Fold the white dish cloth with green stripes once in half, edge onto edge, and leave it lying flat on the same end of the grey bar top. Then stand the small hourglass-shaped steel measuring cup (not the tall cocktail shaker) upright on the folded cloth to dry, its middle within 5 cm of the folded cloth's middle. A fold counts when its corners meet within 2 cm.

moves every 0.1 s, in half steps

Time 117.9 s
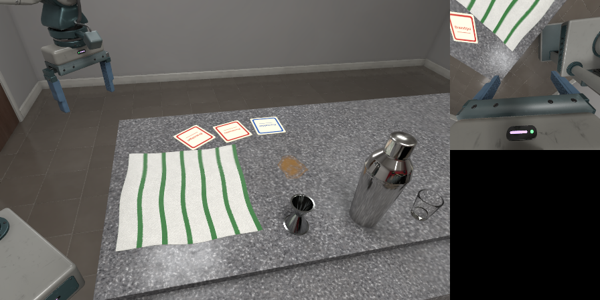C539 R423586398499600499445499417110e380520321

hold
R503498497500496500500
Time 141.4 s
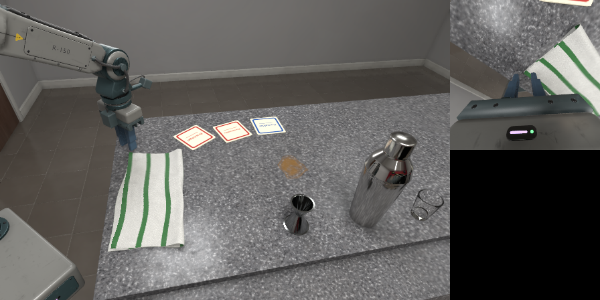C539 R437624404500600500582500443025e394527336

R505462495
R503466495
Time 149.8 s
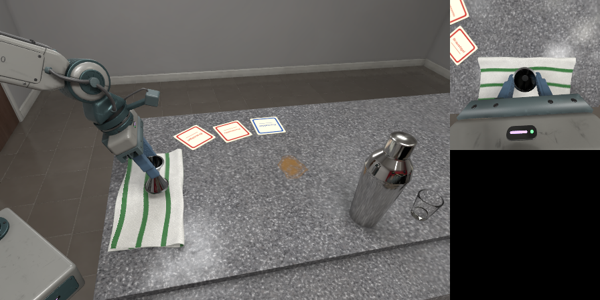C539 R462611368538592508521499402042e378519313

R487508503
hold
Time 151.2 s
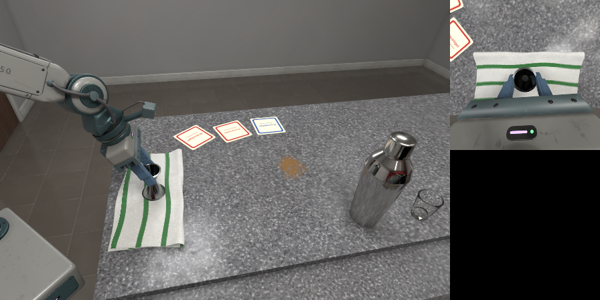C539 R461618369538592508521500402042e380519315

R500504500500500500530
hold
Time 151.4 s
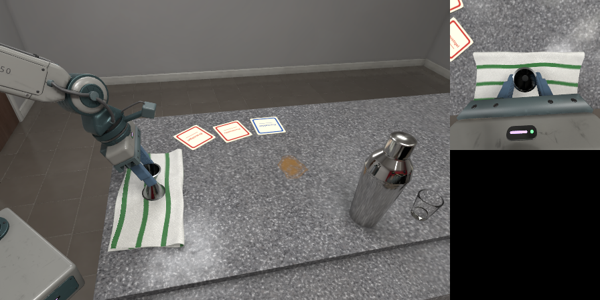C539 R461618369538592508521500402057e380519315

hold
hold
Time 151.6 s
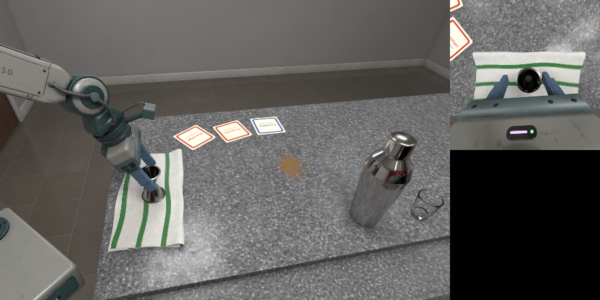C539 R461618369538592508521500402072e380519315

R498494498
R494486499
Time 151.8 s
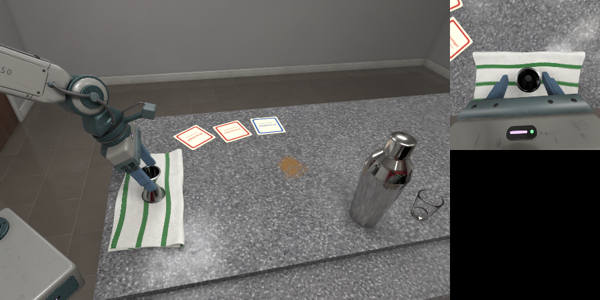C539 R461618369538592508521500402072e379519314

R488470497
R482450496
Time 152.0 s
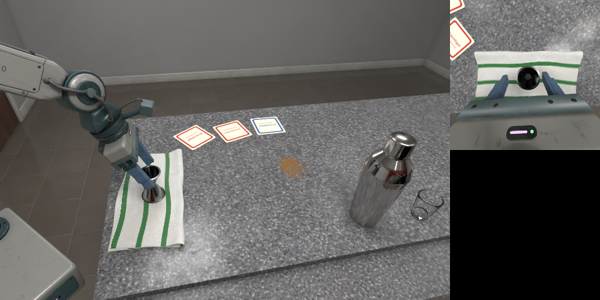C539 R460615368538592508521500402072e378519313

R480436496
R482428496
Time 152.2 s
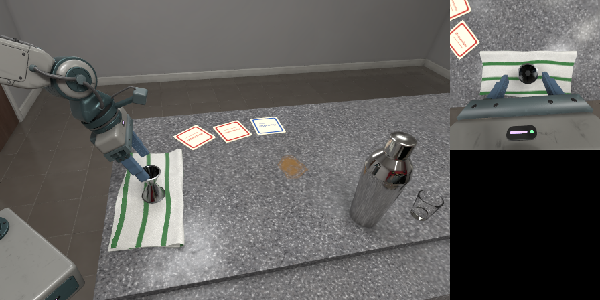C539 R457608368538592508521500402072e374518309

R487424495
R491424496
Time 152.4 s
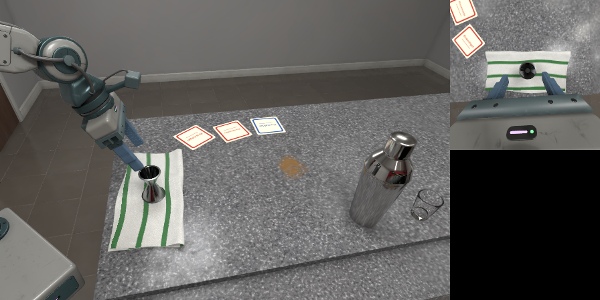C539 R456600368539592508521500402072e371518306

R494436499
R496458499
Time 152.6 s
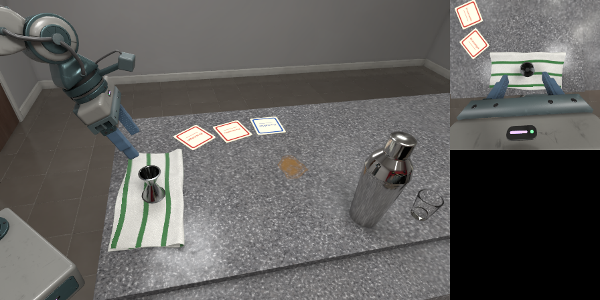C539 R455592367538592508521500402072e369518304

R498478500
hold
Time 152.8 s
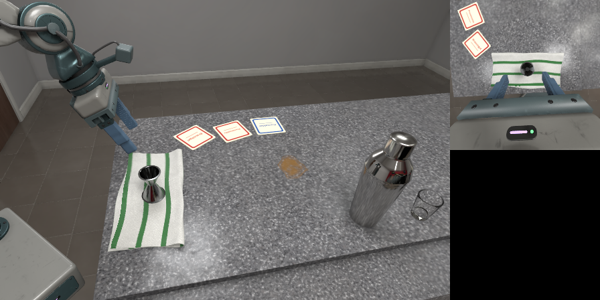C539 R455590367538592508521500402072e368518304

hold
hold
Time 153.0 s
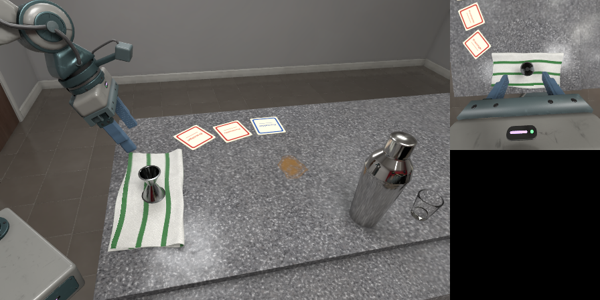C539 R455589367538592508521500402072e368518304

hold
hold
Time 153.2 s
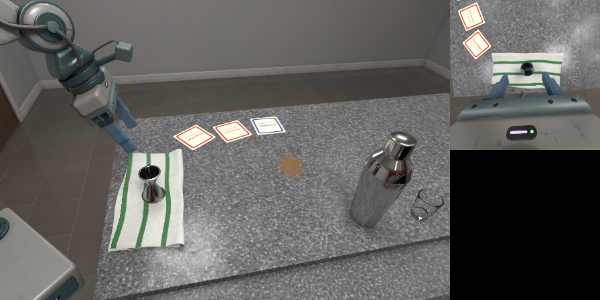C539 R455589367538592508521500402072e368518304

hold
hold
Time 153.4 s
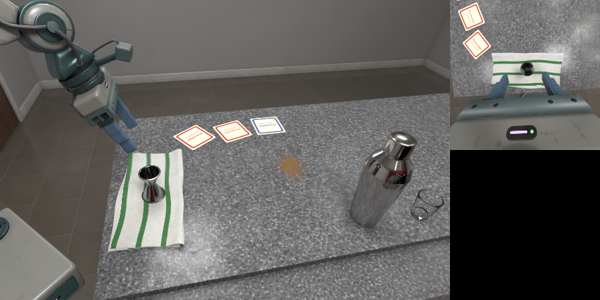C539 R455590367538592508521500402072e368518304

hold
hold
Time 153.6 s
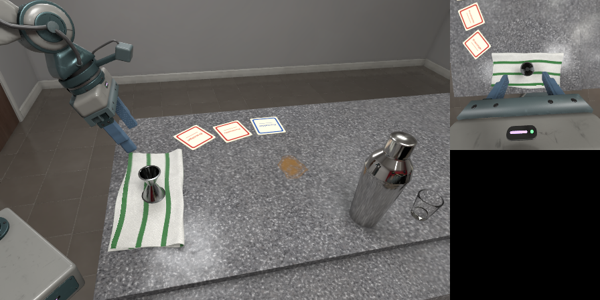C539 R455590367538592508521500402072e368518304

done
